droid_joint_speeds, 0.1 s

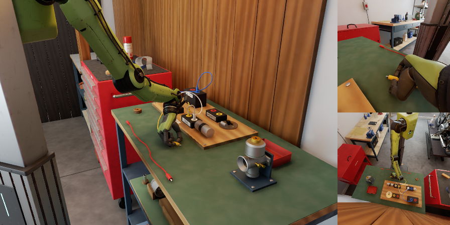R joints 15 19 49 -109 -160, 281 -414 -5, -19 -49 -85, -93 37 0, 0, tips 18 37 105, 18 59 106, 6 43 67, -10 41 60. Torso joints 903. Base. Camera -583 -719 518, 86 33 -38, 35 -94 -3

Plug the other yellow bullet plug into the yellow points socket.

[-0.01, 0.00, 0.02, -0.01, 0.00, 1.00, 0.000, 0.000, 0.000, 0.004, -0.009, -0.003, 0.000, 0.000, 0.000, 0.000, 0.006, -0.014, 0.000, 0.000, 0.000, 0.00]
